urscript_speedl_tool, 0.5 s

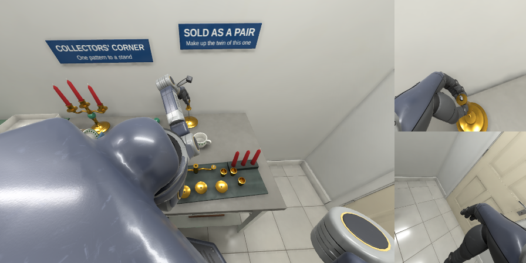R 494 471 -152, 0 100 0, 82 0 57, 96, tips 15 -12 123, 21 106 124, 4 106 125, -13 107 122, -28 104 102. L -58 494 720, 38 92 6, 9 3 -100, 13, tips 15 -31 124, 24 -59 126, 6 -58 125, -10 -43 56, -22 -42 50. Base. Head 55 46. Camera 663, 0 72 69, 100 0 0

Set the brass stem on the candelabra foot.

speedl(in_tool([0.000, 0.000, 0.000, 0.00, 0.00, 0.00]), a=5) # right
rq_move(0) # right
set_thumb([0.000, 0.000, 0.000]) # right
set_index([0.000, 0.000, 0.000]) # right
set_middle([0.000, 0.000, 0.000]) # right
set_ring([0.000, 0.000, 0.000]) # right
set_little([0.000, 0.000, 0.000]) # right
speedl(in_tool([-0.056, 0.006, 0.130, 0.00, 0.07, 0.00]), a=5) # left
rq_move(255) # left
set_thumb([0.000, 0.000, 0.000]) # left
set_index([0.000, 0.000, 0.000]) # left
set_middle([0.000, 0.000, 0.000]) # left
set_ring([0.000, 0.000, 0.000]) # left
set_little([0.000, 0.000, 0.000]) # left
set_base([0.000, 0.000, 0.000])
set_head([0.00, 0.00])
